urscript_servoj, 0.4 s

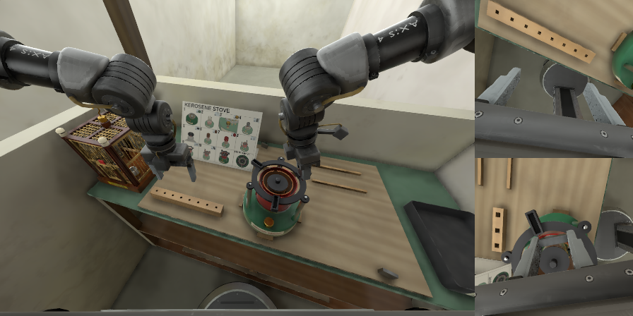R joints 130 13 -122 119 -72 26 91, 444 -200 285, 0 -31 -95, -100 -7 2, 39. L joints 123 27 -115 124 -67 20 -1, 440 190 260, 0 0 -100, -8 -100 0, 97. Torso joints 754. Base. Head 0 45. Camera 131 1 652, 70 0 -71, 0 -100 0
servoj([2.2641, 0.2228, -2.1260, 2.0826, -1.2608, 0.4618, 1.5920]) # right
rq_move(164) # right
servoj([2.1444, 0.4760, -2.0027, 2.1574, -1.1636, 0.3417, -0.0128]) # left
rq_move(31) # left
set_torso([0.754])
set_base([0.000, 0.000, 0.0000])
set_head([-0.0019, 0.7886])

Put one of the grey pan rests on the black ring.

servoj([2.2678, -0.0113, -2.0057, 2.0613, -1.2058, 0.6593, 2.1284]) # right
rq_move(255) # right
servoj([2.1432, 0.4729, -2.0026, 2.1533, -1.1634, 0.3422, -0.0139]) # left
set_base([0.000, 0.000, 0.0004])
